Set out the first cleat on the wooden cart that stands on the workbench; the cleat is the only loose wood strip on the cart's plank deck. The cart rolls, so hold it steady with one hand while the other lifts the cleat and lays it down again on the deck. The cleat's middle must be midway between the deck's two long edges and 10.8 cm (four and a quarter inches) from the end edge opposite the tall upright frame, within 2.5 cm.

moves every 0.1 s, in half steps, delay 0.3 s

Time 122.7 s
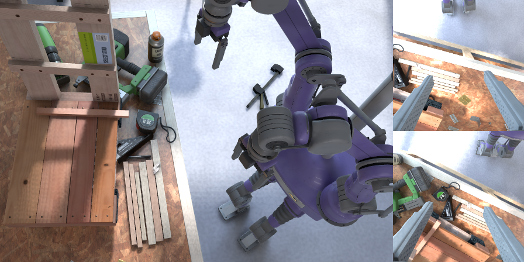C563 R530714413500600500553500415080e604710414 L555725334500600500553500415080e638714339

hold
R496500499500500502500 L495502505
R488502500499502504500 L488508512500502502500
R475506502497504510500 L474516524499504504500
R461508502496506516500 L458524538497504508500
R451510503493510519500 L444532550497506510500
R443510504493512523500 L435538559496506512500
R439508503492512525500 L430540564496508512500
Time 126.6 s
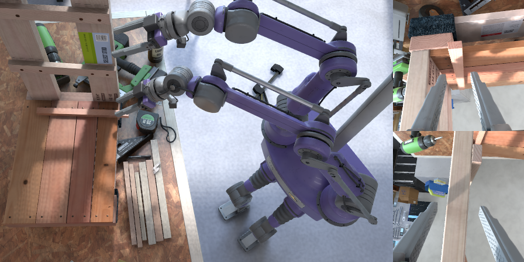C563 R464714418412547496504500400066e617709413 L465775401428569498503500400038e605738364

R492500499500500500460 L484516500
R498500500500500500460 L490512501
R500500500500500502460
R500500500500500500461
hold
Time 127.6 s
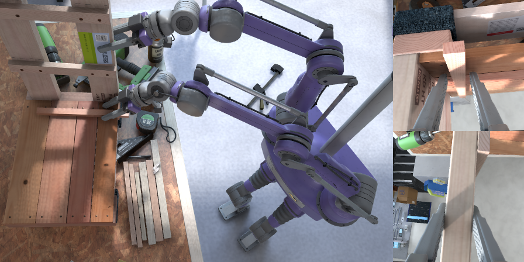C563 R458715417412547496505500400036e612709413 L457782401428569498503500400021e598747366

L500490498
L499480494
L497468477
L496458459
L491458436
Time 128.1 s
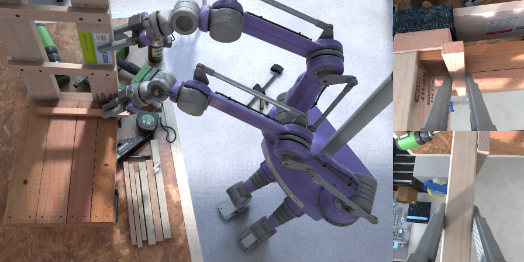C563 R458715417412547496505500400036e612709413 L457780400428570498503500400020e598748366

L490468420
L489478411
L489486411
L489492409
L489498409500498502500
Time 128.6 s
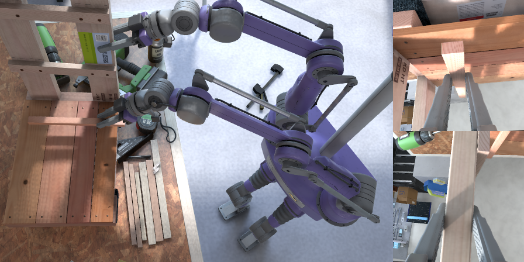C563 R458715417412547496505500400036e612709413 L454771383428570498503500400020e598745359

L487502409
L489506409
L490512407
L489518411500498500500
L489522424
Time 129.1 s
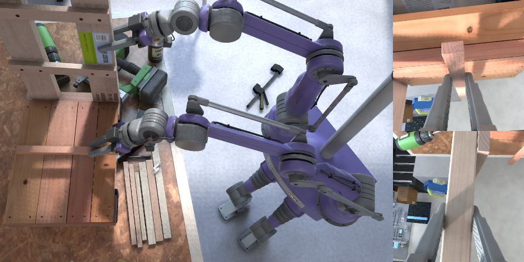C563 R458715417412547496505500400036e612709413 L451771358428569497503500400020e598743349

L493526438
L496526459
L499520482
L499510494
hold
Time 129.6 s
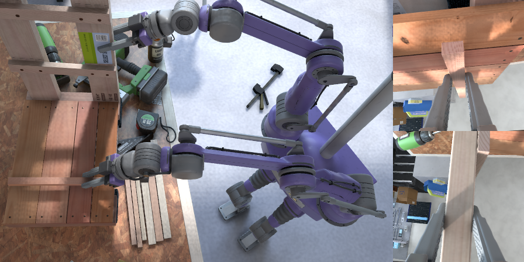C563 R458715417412547496505500400036e612709413 L449777339428569497504500400020e597744341

L500500500
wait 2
L500506500
L500512500
L500514500
L500516500
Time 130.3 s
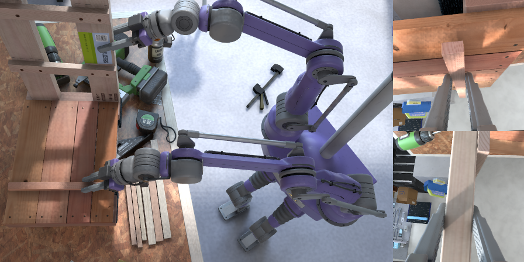C563 R458715417412547496505500400036e612709413 L449779338428569497504500400020e597744341

L500514500
L500508500500500500534
hold
L500502500
hold
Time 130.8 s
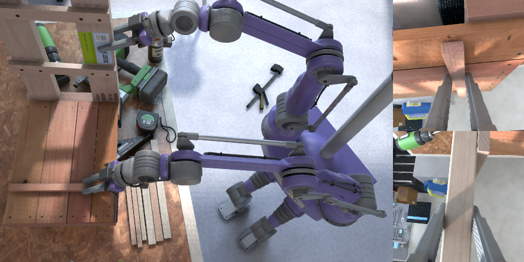C563 R458715417412547496505500400036e612709413 L449782338428569497504500400020e598743341

hold
hold
R500500500500500500540
R500500500500500500540 L504494501
R500500500500500500540 L510488501
R500500500500500500532 L518478503
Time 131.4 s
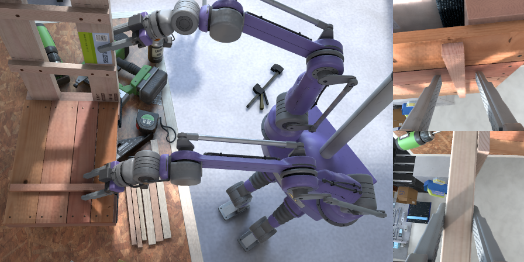C563 R458715417412547496505500400036e612709413 L449783338428569497504500400054e598743341

L526470504
L535462507
R502500500 L541460510500500500526
R510498501 L547462513
R522496501 L546466515
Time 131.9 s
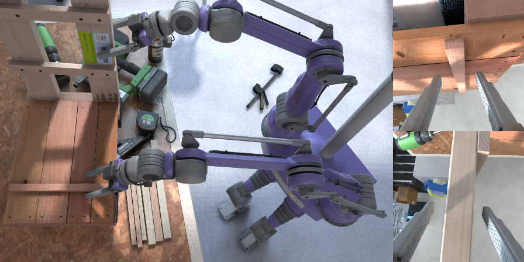C563 R458715417412547496505500400080e612709413 L454777339428569497504500400054e604736341

R542494502 L544472517
R560490503 L538478516
R574488503 L527484510
R578488504 L517490507
R562492503
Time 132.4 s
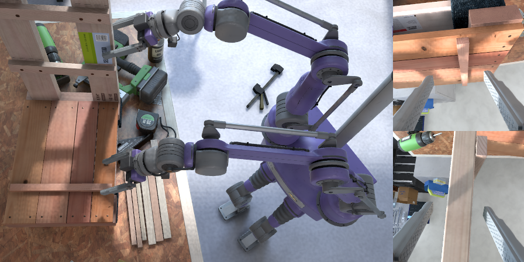C563 R465714418412547496505500400080e620709412 L466768343428569497504500400080e616725341

R538494502
R514498500
R502500500
hold
hold
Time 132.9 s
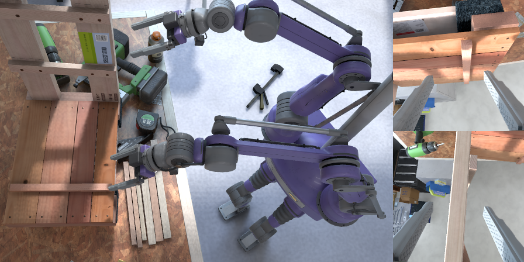C563 R481711418412547496505500400080e633710410 L469766344428569497504500400080e618724342

hold
hold
L500500500
hold
hold
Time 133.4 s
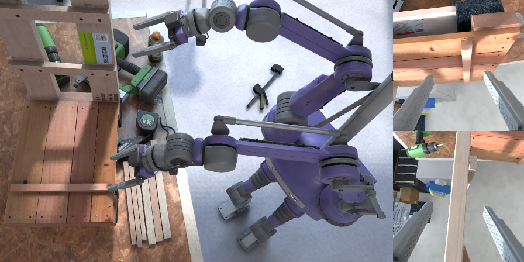C563 R481711419412547496505500400080e633710410 L469766344428569497504500400080e618724342

hold
hold
hold
hold
hold
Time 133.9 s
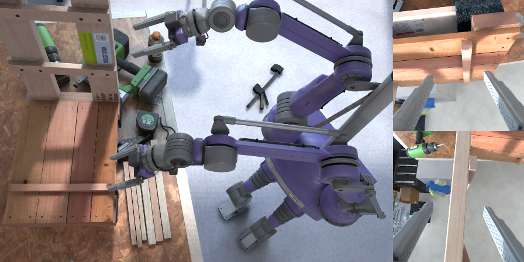C563 R480711418412547496505500400080e633710410 L469766344428569497504500400080e618724342

done
